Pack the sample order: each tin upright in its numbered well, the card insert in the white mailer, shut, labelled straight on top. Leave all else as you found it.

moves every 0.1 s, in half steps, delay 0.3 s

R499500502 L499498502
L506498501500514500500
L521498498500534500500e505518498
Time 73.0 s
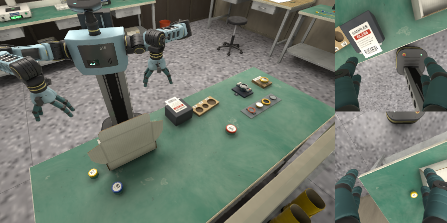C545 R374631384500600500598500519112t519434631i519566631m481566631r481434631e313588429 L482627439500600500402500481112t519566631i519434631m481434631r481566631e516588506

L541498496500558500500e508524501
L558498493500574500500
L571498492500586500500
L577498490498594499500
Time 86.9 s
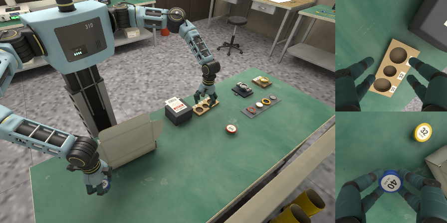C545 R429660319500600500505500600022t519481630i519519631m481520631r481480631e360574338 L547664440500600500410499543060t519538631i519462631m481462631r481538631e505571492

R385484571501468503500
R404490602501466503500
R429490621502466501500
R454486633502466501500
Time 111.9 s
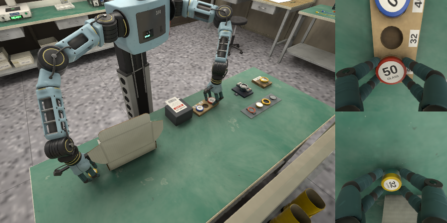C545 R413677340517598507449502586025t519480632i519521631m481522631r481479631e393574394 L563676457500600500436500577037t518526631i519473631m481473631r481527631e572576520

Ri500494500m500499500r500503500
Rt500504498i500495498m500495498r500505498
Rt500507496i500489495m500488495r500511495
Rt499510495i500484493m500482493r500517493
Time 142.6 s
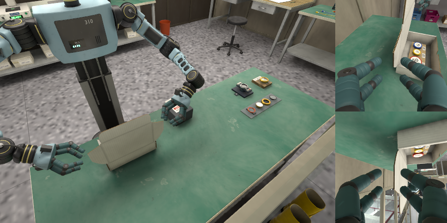C545 R415642336583552517480500598029t518478631i519523631m481523631r481478631e322574373 L496642384445553436424500565029t519522631i519477631m481478631r481522631e497609489

R525498518t500505500i500496500m500496500r500505500 L473498488t500495500i500504500m500504500r500495500
R514496513t500504500i500496500m500496500r500505500 L483498495t500495500i500504500m500504500r500495500
Rt500505500i500496500m500496500r500505500 Lt500495500i500504500m500504500r500495500
Rt500505500i500496500m500496500r500505500 Lt500495500i500504500m500504500r500495500
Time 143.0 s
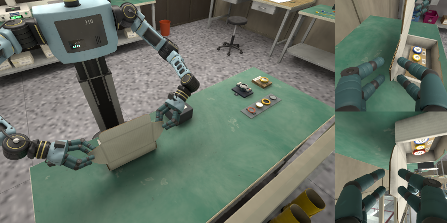C545 R423642340583553517480500598019t518483631i519519631m481519631r481483631e325575372 L488642378444553436425499566020t519517631i519481631m481482631r481517631e495610487

R499500502500502500500t500505500i500496500m500496500r500505500 L498500504500498500500t500498500i500504500m500499500r500495500
R498498505500506500500t500499500i500496500m500496500r500505500 L498498505500494500500t500501500i500504500r500495500
R495500511500518500500t500499500i500499500m500499500r500505500 L494500508500484500500i500501500m500498500r500495500
R494498519500534500500t500498500i500502500m500502500r500505500 L489498515501468498500i500498500r500495500
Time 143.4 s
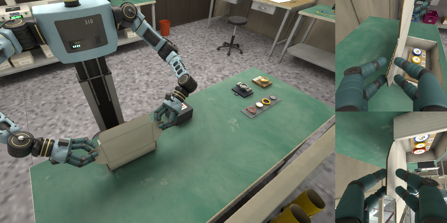C545 R424642341583553517480500598010t518488631i519514631m481515631r481488631e325574372 L487642378444553436425499566010t519512631i519486631m481486631r481512631e495611487

R495498526500550500500t500505499i500496499m500496499r500504498 L481500518501450498500t500496499i500504499m500505499r500495498
R496496533500566500500t500512495i500485493m500485493r500514492 L475498522501432498500t500488495i500515493m500516493r500486492
R501496538501578498500t500519491i500475487m500474487r500522486 L466498522500422500500t500482491i500525487m500526487r500478485
R506496540501586498500t500518490i500476486m500473485r500523485e487504505 L457496518497416501500t500482491i500524486m500528485r500479485
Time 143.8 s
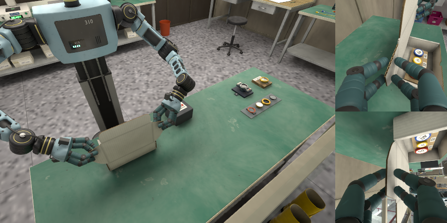C545 R424642342585553507492500600010t518487631i519513631m481513631r481494631e320573374 L486642379452554431418499557010t519513631i519487631m481484631r481506631e496611494

R509496539501586498500i500482490m500473485 L456494511495416502500t500485492i500521488r500481488
R513496539500582500500t500516492 L459494504495416502500t500487494
R513498534500568500500m500476486 L470492500496428500500i500522487
R512498523500544500500i500481489 L481494498497452501500
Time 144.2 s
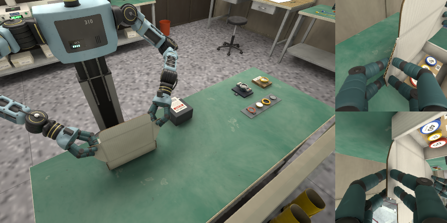C545 R424642347580552470535500594000t518492630i519505628m481510630r481496629e316573375 L482643382486555418401500517000t519507629i519493629m481487630r481501627e491616504

L492496499498476499500
hold
hold
R504500506500498500500
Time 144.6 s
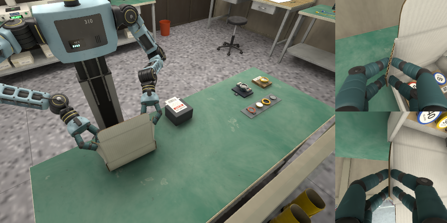C545 R425641350564553444566500575000t519492629i519506628m481508629r481495630e323577373 L478642382516554417402500481000t519507629i519493629m481488630r481501628e475627502

R502500505500496500500t500512495i500484491m500482490r500519489 L497500501500502500500t500490496i500518490m500521490r500485491
R500500500500484500500t500505498i500494497m500493497r500508496 L502500501500514500500t500496499i500507497m500508497r500494497
R496500494500468500500t500499500i500501500m500501500r500499500 L508500501500532500500t500501500i500499500m500499500r500501500
R492500483500444500500t500497500i500503500m500503500r500497500 L517500501500556500500t500503500i500497500m500497500r500503500
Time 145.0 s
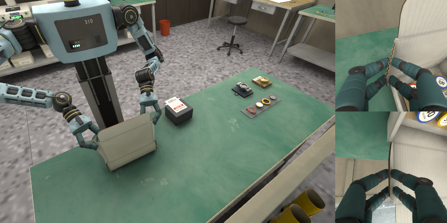C545 R425641351563553443567500574000t519492629i519506628m481508629r481495630e323577373 L478642382518553417402500479000t519507629i519493629m481488630r481501628e475628502

R489500475500426500500t500495500i500504500m500505500r500496500 L526502501502574501500t500505500i500496500m500495500r500505500
R485498469498418499500t500488500i500513501m500513501r500486500 L537500501502580501500t500512501i500490500m500489500r500517501
R483500469500418500500t500487501i500512502m500512501 L546498501501578503500t500511501i500488500m500488500r500517502
R476496470499432502500t500491501i500510502m500508501r500489501 L549492502499564502500t500509501i500491501r500514502
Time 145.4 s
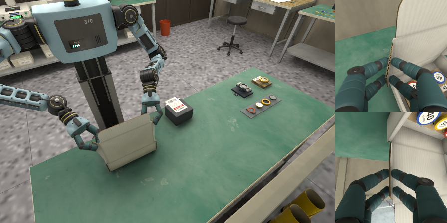C545 R425642349573553457551500586002t519489630i519508629m481510630r481492630e317574375 L479642381501554416400500499004t519508629i519489630m481485630r481503628e487619504

R469492471499450502500t500497501 L547486508497548503500i500496501m500499501
R457486479493472497500i500503501 L543480521490528498500m500504501
R448482484485490489500t500501500 L539476535482512492500t500501501
R452476481470500480500 L542474534469502482500m500503500
